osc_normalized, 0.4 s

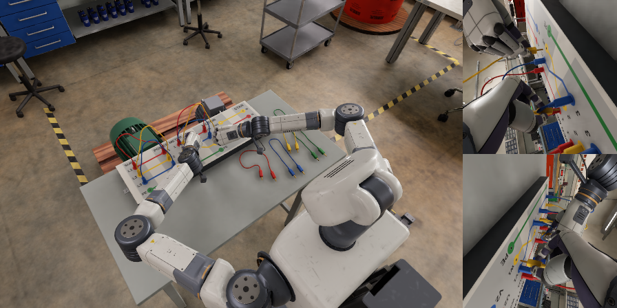R 669 -97 95, 79 4 -61, -1 100 6, 1, tips 17 36 124, 16 59 125, 7 45 63, -10 43 56, -22 42 51. L 714 35 94, 80 20 -57, -25 97 -1, 2, tips 14 -34 124, 16 -57 125, 7 -45 62, -10 -43 56, -22 -41 51. Base. Camera 14 331 1043, 46 -36 -81, -59 -81 2

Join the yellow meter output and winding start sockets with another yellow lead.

[-0.001, 0.005, -0.023, -0.028, 0.014, 0.000, 0.99, 0.000, 0.000, 0.000, 0.000, 0.000, 0.000, 0.000, 0.000, 0.000, 0.000, 0.000, 0.000, 0.000, 0.000, 0.000, -0.008, -0.004, -0.019, -0.102, 0.029, 0.009, 1.00, 0.000, 0.000, 0.000, 0.000, 0.000, 0.000, 0.000, 0.000, 0.000, 0.000, 0.000, 0.000, 0.000, 0.000, 0.000, 0.000, 0.000, 0.000]
